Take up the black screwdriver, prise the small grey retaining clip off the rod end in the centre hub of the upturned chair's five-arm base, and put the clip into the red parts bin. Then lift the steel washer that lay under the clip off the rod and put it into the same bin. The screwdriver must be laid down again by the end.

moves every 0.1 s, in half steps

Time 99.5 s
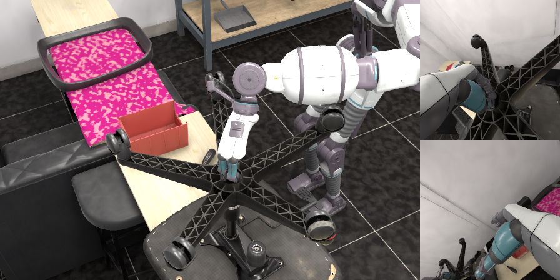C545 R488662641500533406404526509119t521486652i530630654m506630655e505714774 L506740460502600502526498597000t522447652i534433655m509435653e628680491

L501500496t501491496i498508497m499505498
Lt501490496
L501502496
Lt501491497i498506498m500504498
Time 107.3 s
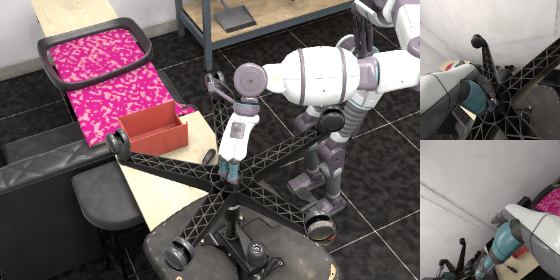C545 R488661641500533406404526509119t521486652i530630654m506630655e504715774 L506740459502600502525497597005t522455653i533429654m509429654e628681491

L500508500m500499500
L500508500
hold
Lm500498501
hold
Lt500498500m500500501
Lt500494500i500504501m500503501
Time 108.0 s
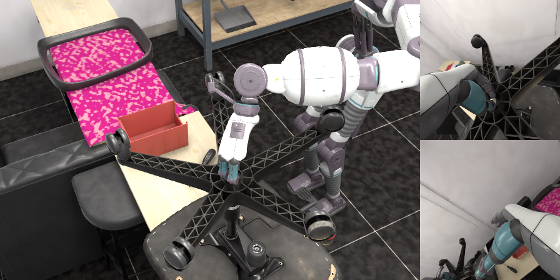C545 R488662641500533406404526509119t521486652i530630654m506630655e505715774 L506740459502600502525498597005t522455653i533429654m509430654e628681491

Lm500504501
Lt500494499i500505500m500504500
Lt500497499i500503499m500501500
Lt500493498i500504498m500501499
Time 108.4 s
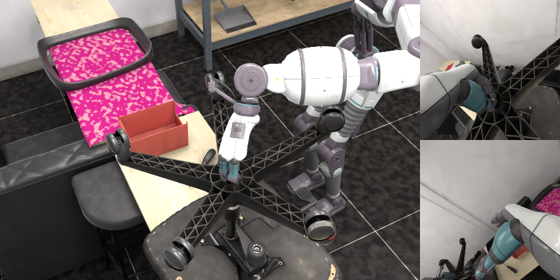C545 R488662641500533406404526509119t521486652i530630654m506630655e505715774 L506740459501600502525498597000t522451654i534431656m509434654e628681491

hold
Lt501493498i499505499m500502499
Lt501494498
hold
hold
